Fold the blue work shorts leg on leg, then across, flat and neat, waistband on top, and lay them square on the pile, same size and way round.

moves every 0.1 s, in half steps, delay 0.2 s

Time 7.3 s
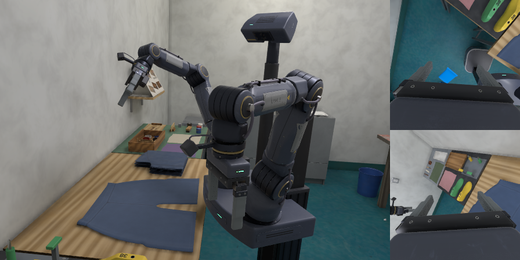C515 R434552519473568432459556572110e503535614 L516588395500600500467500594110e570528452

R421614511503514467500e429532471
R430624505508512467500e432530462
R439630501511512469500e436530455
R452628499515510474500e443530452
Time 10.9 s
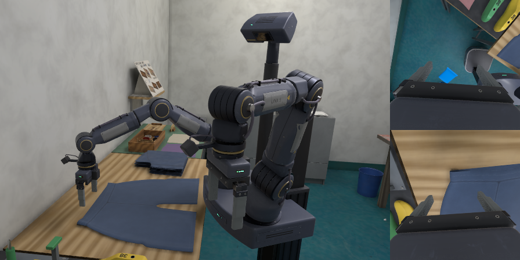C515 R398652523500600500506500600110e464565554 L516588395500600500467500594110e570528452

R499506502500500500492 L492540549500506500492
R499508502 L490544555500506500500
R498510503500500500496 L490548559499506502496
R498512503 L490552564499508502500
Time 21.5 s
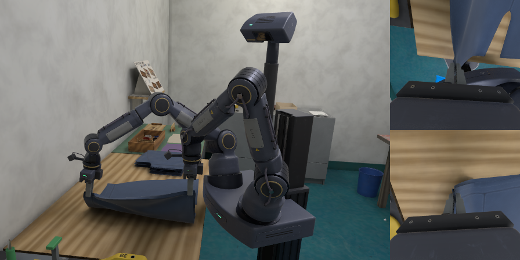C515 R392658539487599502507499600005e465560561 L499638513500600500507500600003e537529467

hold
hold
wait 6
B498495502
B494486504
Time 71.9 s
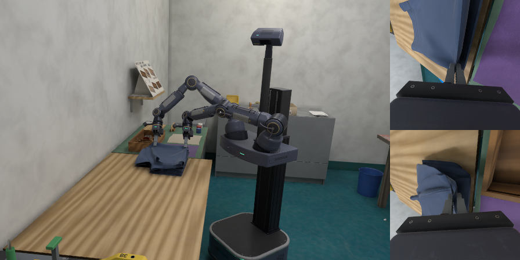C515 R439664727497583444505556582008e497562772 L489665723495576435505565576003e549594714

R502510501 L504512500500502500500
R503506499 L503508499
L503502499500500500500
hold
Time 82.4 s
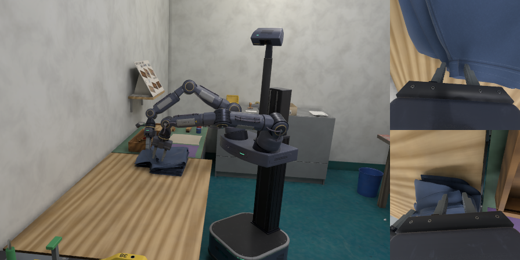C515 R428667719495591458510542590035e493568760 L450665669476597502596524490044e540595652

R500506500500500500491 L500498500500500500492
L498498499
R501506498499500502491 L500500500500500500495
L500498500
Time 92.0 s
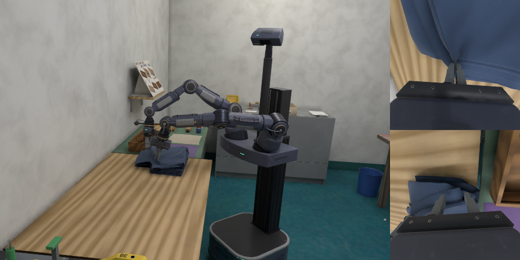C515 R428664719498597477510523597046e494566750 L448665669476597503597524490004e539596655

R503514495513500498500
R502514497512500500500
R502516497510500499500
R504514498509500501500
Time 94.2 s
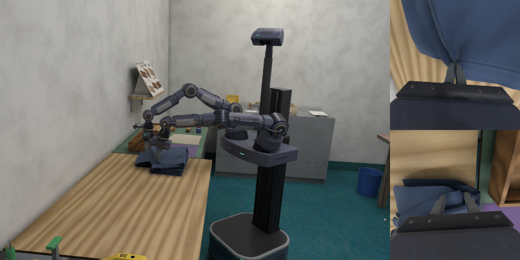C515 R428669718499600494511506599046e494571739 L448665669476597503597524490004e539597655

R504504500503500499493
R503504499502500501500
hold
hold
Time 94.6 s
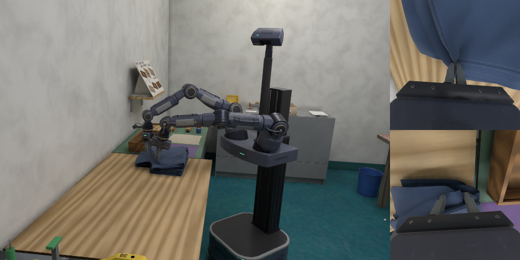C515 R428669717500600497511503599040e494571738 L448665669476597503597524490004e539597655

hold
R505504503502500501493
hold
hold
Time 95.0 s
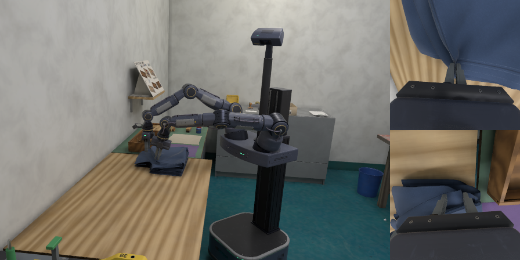C515 R428669717499600497511503599034e494571737 L448665669476597503597524490004e539597655

R504504505501500498500
R504504505501500498493
hold
hold
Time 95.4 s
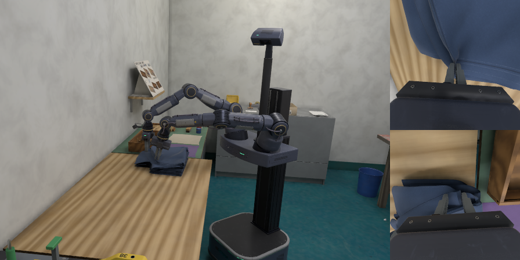C515 R428669717499600497511503599028e494571737 L448665669476597503597524490004e539597655

hold
R505504503503500499493
hold
hold
hold
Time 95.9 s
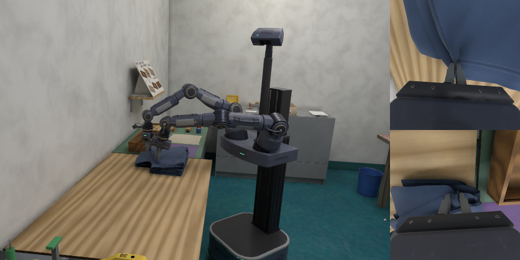C515 R428669717499600498511502599021e494571737 L448665669476597503597524490004e539597655

R505504503500500500494
hold
hold
hold
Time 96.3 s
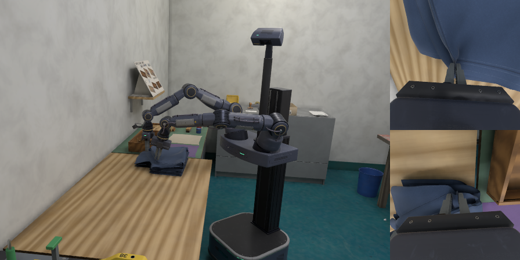C515 R428669717499600498511502599016e494571737 L448665669476597503597524490004e539597655

R503504502501500498494
hold
hold
hold
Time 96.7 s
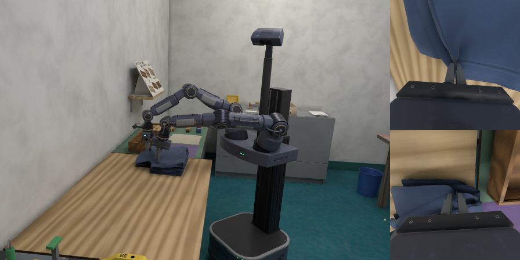C515 R427669717500600498511502599012e494571737 L448665669476597503597524490004e539597655

R505504503502500501494
R505504503502500501494
R505504503500500500495
R505506503501500498495
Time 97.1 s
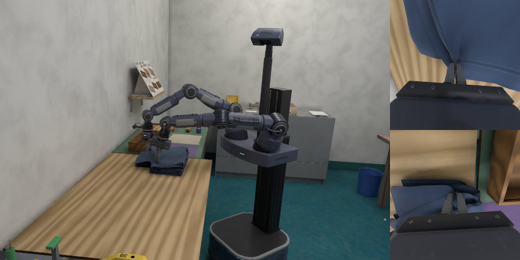C515 R428669717499600498511502599010e494571737 L448665669476597503597524490004e539597655

R505506503501500498495
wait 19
R505502503500500500500
R505500503497500501500
R504498505495500501500
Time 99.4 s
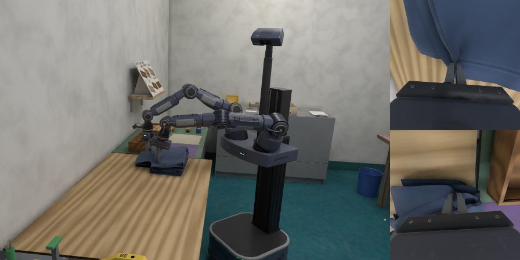C515 R428669717500600498510502599010e494571737 L448665669476597503597524490004e539597655

R505496508495500501500
R505494508493500500500
R505494508493500500500
R505492510493502500500
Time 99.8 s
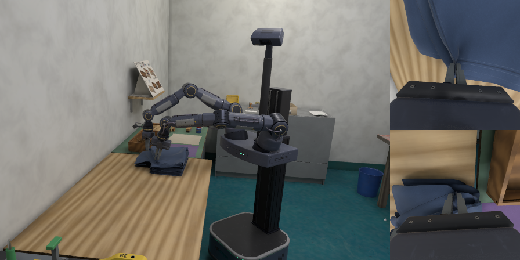C515 R428669718499600495510505599010e494570739 L448665669476597503597524490004e539597655

R507492511492500502500
R506492513492500502500
R504494516492500502500
R507496516493500500500
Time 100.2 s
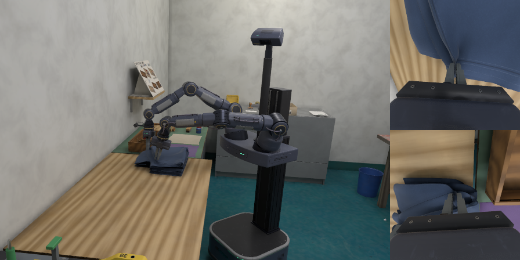C515 R429668720499599489511511599009e494568743 L448665669476597503597524490004e539597655

R507496516493500500500
R507496516493500500500
R506496517493500500500
R505496515495500501500
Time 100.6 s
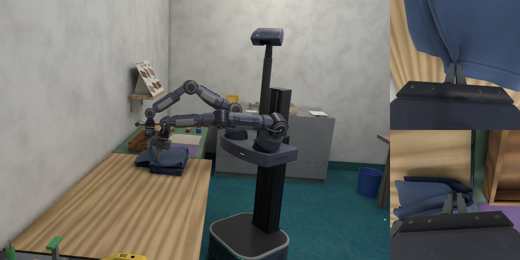C515 R429667723498599484511516598009e495566748 L448665669476597503597524490004e539597655

R507498511
R506500506497500501500
hold
R503498502500500500500
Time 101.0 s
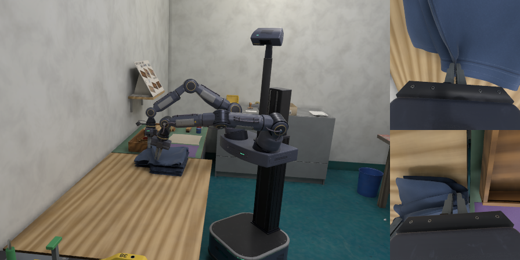C515 R430667726498598480510520597009e495564752 L448665669476597503597524490004e539597655

hold
R503496499502500501510
L503498499500500504500
R502498501500500500516 L503498499500500507514
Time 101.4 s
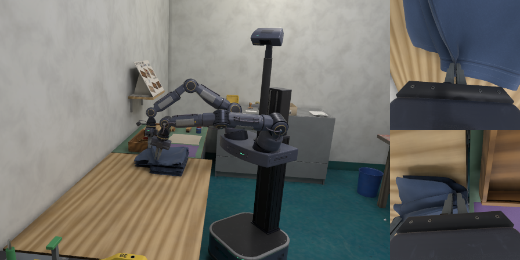C515 R430667726498598479511521597009e495564753 L448665669476597503597524490004e539597655

L498498499501500510500
L490498501503500511528
R501496498 L486498501503500511500
R498494499 L485496502501500510538
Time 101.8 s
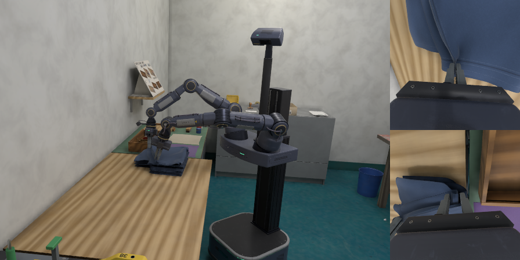C515 R430667727498598479511521597025e495564753 L448665669471596503595529489004e540595652

R497488501 L487496502501500510500
R497484501 L487496502501500510500
R496478500 L488498500501500510500
R498476499 L492500502501500510500
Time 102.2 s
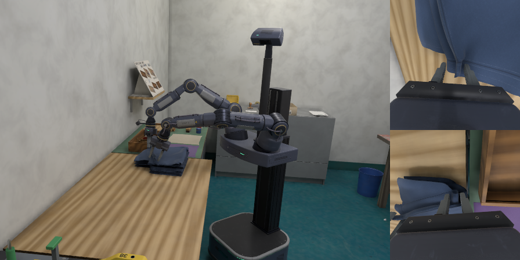C515 R429666727498598479511521597025e495564753 L444664670465593504593536490044e540595651

R499470502 L490500501501500510500
R502464501 L488498500501500510500
R505462503 L487500502501500510500
R508462502 L487500502501500510500
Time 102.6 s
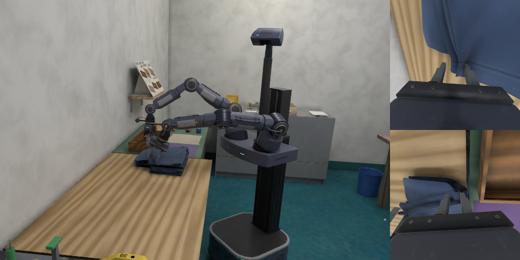C515 R428660727498598479511521597025e496563753 L441665670458591504590542490044e541595650

R510462503 L488498500501500510500
R515464502 L488498500
R517468503 L486498501501500505500
R517472503 L486498503501500505500
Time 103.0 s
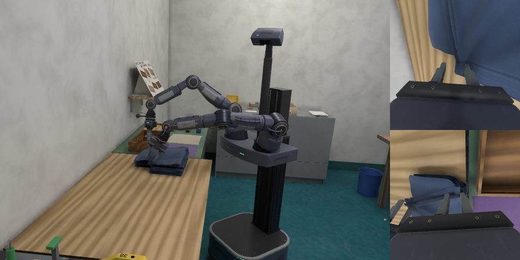C515 R429653728498598479511521597025e498558754 L438665670453588505587548490044e541595650

R515478502 L489492503
R513484501 L493484500
R512490500 L498470499500500500500
R510494499 L508458498499500497500
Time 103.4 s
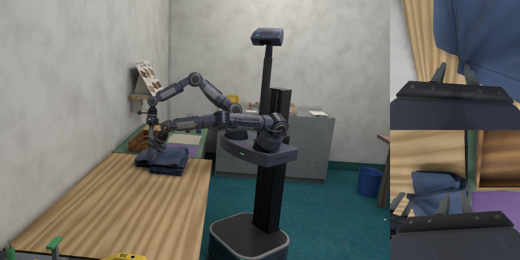C515 R432648728498598479511521597025e502554755 L435664671451587506586550491044e540598652

L522448494498500492500
L534446490498500487500
L542452488498500485500
L547458488499500483500
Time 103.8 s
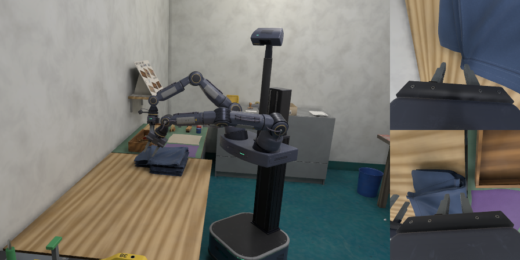C515 R433647728498598479511521597025e503553755 L437655670454589505588546490044e540593652

L544470489499500483500
L538480490498500485500
L525490494499500490500
hold
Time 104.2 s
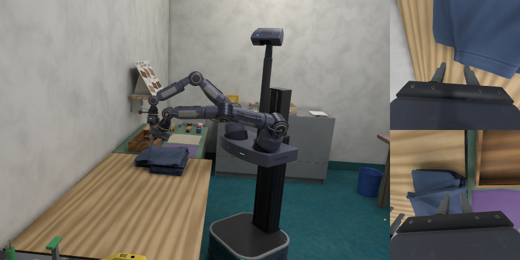C515 R433647728498598479511521597025e503553755 L445648668465593504593536490044e542586650

hold
hold
R508496502501486503512 L505492499501500498511
R514494508501474505524 L507486500499500497522
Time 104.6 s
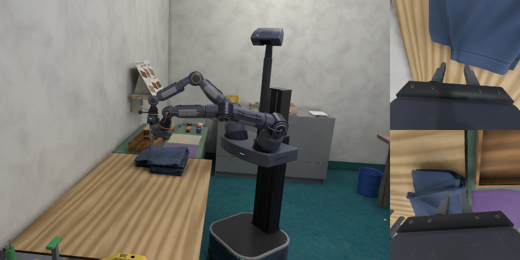C515 R433647728498598479511521597025e503553755 L447647667468595503594533490044e543585649

R519494511500468507500 L509482501499500497500
R522494513500466507536 L511482502499500495533
R522494513500466507500 L512480500
R521494515500468507535 L511478502499500495524
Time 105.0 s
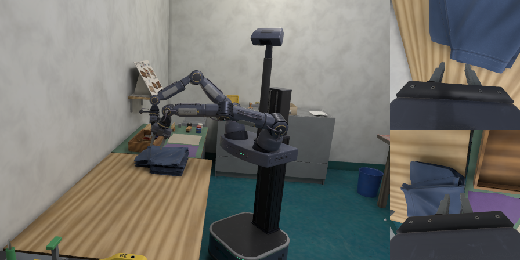C515 R436647730498598479492521598032e504551757 L448645668469595503595531490056e543584650

R526496515500468507500 L512474500500500493500
R526496515502468508518 L513476501500500493511
R527498516503468507500 L514474499500500493500
R528498515501466505512 L516472500500500493511
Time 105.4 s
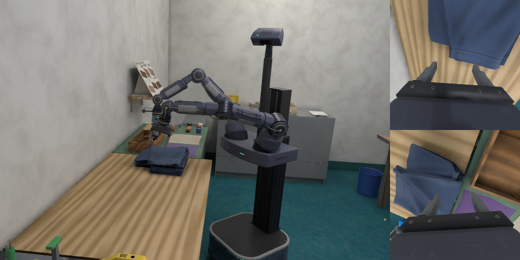C515 R440646733498598479469519593081e507548762 L449640668474597503596526490094e542583653

R528500515500466507500 L516472500500500493500
R528502515500468507512 L516474500500500493500
R531502511500468507500 L518474501500500493500
R530504513501468505500 L519474500498500492500
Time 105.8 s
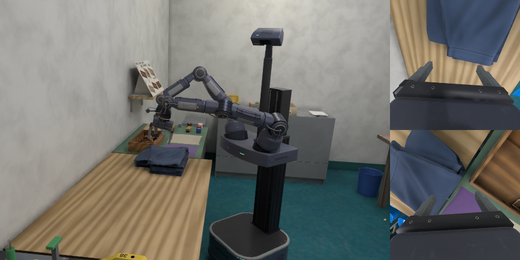C515 R445646736498598479446516583104e510546766 L452635668479598502597521489110e542582656

R529506510500468507500 L519474500498500492500
R529508510500468507500 L521476501498500492500
R529510510500468507500 L522478499500500493500
R528510508502466508500 L523476500500500493500
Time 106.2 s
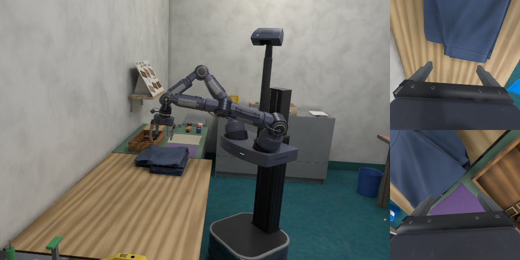C515 R451648739498598479428513568110e512544769 L455630668485599502598515489110e541582660

R526512506503468507500 L522478502500500493500
R525512505501468505500 L522478502498500492500
R525514505500468507500 L522482499498500492500
R523514504500466507500 L521482501500500493500
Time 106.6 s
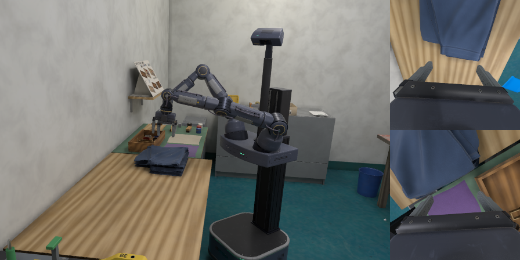C515 R456651741498598480414508550110e514543772 L458626668491600501599510489110e541581662

R522514502500468507500 L522482499500500493500
R521512501500468507500 L522484499
R521512501500468507500 L521488501499500495500e500500507
R516512500501470505500 L518488497
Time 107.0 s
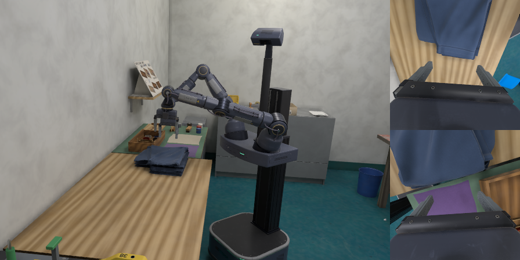C515 R460654741498598479404504528110e515543775 L462622669496600501599504489110e540582668

R514512499502480504500 L518490501500500496500
R512510500 L515490498500500496500
R510504499 L512494500499500497500
hold
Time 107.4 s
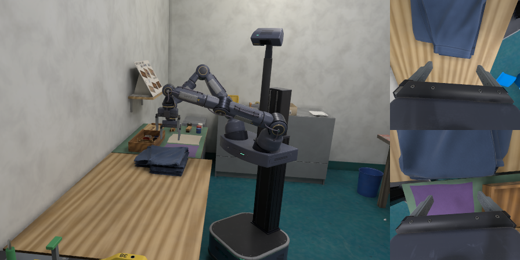C515 R463657742498598480401500510110e515543776 L464620668499600500599501489110e541581667

hold
hold
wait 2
Le501500494
L507500500
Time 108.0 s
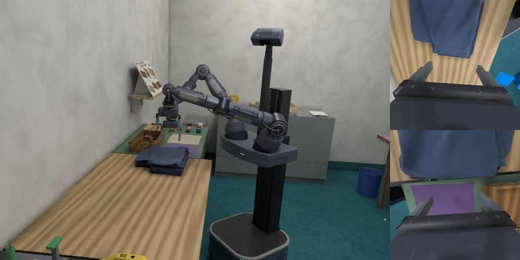C515 R463657742498598480401500511110e515543776 L465619669500600500599500489110e541582669

hold
hold
hold
R501512498
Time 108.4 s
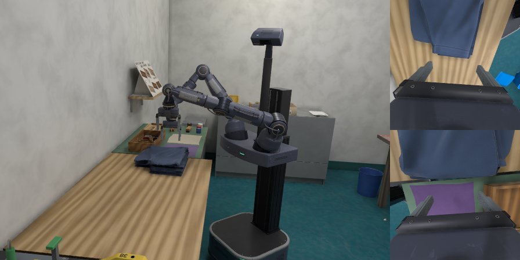C515 R463657742498598480401500511110e515543776 L465620669500600500599500489110e541581667

R500526496 L505498499
R502536492
R502538489
R503538488
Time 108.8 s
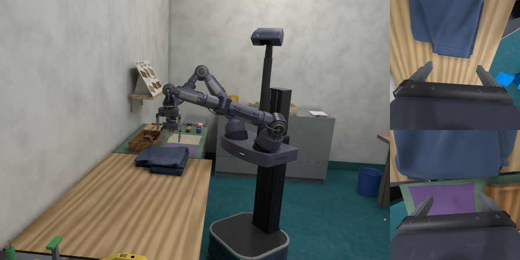C515 R463661741498598480401500511110e513545776 L465620668500600500599500489110e541580666

R501538487
R500534484
R500530484
R500524484
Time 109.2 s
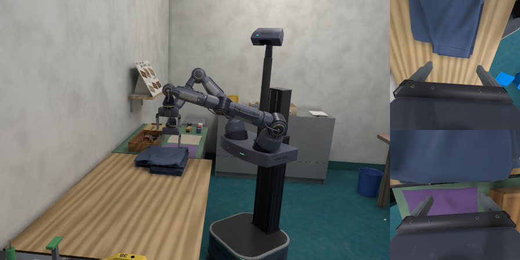C515 R463669739498598480401500511110e508549774 L465620669500600500599500489110e541580666

R502520485
R501512487
R502508489
R501502491
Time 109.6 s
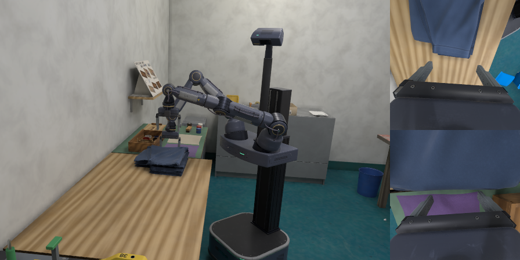C515 R463675736498598480401500511110e504553771 L465620669500600500599500489110e541580667

R500500493
R501498491
R502498489
R502498489
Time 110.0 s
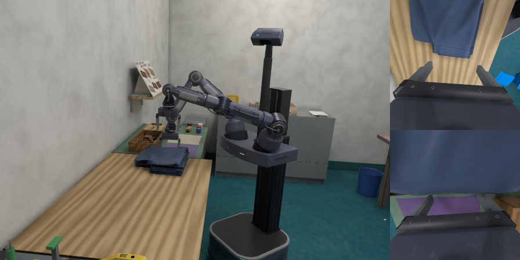C515 R462675734498598480401500511110e503554770 L465620669500600500599500489110e541580667

R502498489
R501498487
R500498484
R502498485
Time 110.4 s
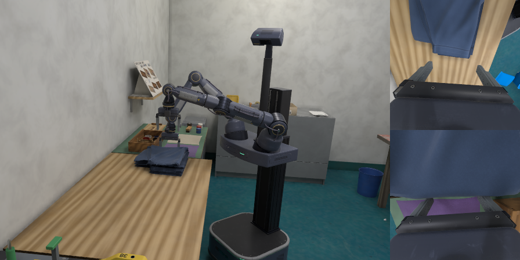C515 R462675732498598480401500511110e503554769 L465620669500600500599500489110e541580667

R502498485
R502498485
R502496485
R503496488
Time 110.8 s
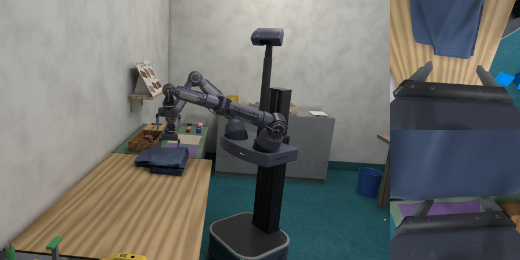C515 R462676730498598480401500511110e502554767 L465620669500600500599500489110e541580667

R501498491
R501498494
hold
hold
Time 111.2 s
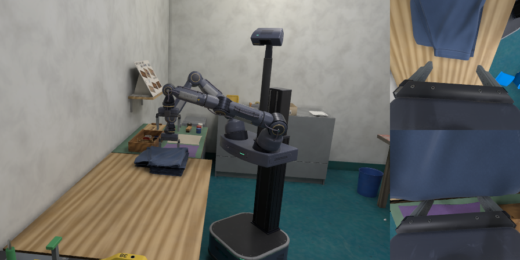C515 R462675728498598480401500511110e502554766 L465620669500600500599500489110e541580667

hold
R503492502
R504486505
R504480509
R504478509502500501500
